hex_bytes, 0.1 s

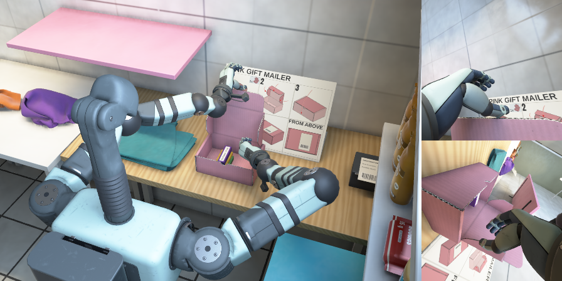R 121 986 1097, 36 41 84, -90 -9 43, 24, tips 13 21 104, 17 58 105, 4 58 105, -11 58 102. L 85 802 1260, 60 46 66, 25 68 -69, 56, tips 13 -5 105, 18 -73 105, 4 -74 105, -10 -74 102. Base. Camera 1920, -2 65 76, 100 3 0

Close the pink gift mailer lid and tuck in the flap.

7EC7EA7FB7CC79678BB2E8008008008008008008008008008008008008008008008008008004C5800800800800800800800800800800800800800800800
